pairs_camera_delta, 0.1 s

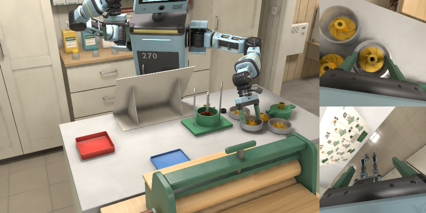R -226 -358 1599, 2 89 45, -98 -6 17, 110. L 455 66 1515, 23 97 -2, -89 20 -40, 83. Base. Camera 794, -2 -89 -45

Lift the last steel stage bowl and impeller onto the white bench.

R: position x=+0 y=+0 z=+1 | L: position x=-1 y=+5 z=+3 rotation rx=-0.2 ry=+0.1 rz=-0.1 grip=+10 | base forward=+0 left=+0 turn_left=+0.0
